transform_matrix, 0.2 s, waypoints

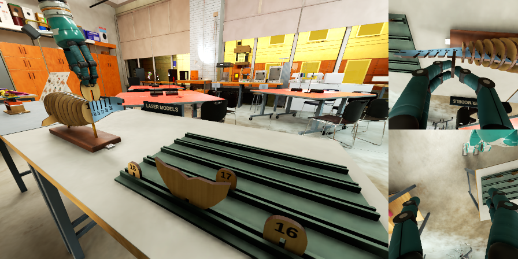R 292 -329 1333, 0 0 -100, 0 100 0, 126, tips 0 -75 146, 12 74 147, -12 74 147. L 309 602 1056, 17 -4 -98, -18 98 -7, 0, tips 0 8 145, 12 -9 146, -12 -9 146. Base. Head 41 20. Camera 178 61 1064, 71 62 -34, 66 -75 0
right matrix: -1.000 0.000 0.005 0.292 0.000 1.000 -0.001 -0.329 -0.005 -0.001 -1.000 1.333; gripper: 0.126; thumb: 0.000 -0.075 0.146; index: 0.012 0.074 0.147; middle: -0.012 0.074 0.147
left matrix: -0.968 -0.184 0.170 0.309 -0.193 0.980 -0.038 0.602 -0.159 -0.069 -0.985 1.056; gripper: 0.000; thumb: 0.000 0.008 0.145; index: 0.012 -0.009 0.146; middle: -0.012 -0.009 0.146
base: 0.000 0.000 0.000
head: 0.719 0.349

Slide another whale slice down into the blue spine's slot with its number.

left matrix: -0.968 -0.185 0.170 0.309 -0.194 0.980 -0.037 0.602 -0.160 -0.069 -0.985 1.043; thumb: 0.000 -0.016 0.130; index: 0.012 0.010 0.136; middle: -0.012 0.010 0.136
head: 0.718 0.349
